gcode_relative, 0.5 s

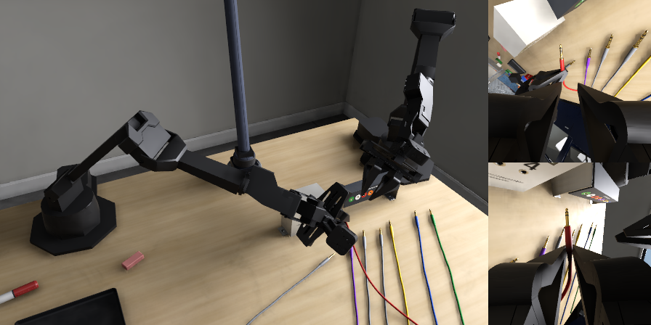R 322 149 83, -17 77 -61, -11 60 79, 7. L 298 213 132, 31 -65 -70, 45 75 -49, 20. Camera 926 -271 761, -78 23 -59, 28 96 0

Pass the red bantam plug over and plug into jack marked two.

T1 G91 G1 X16.0 Y-55.9 Z-31.5 A-4.6 B14.6 C13.3 S0.0
T2 G91 G1 X8.2 Y39.8 Z27.8 A1.1 B-0.2 C0.2 S19.6
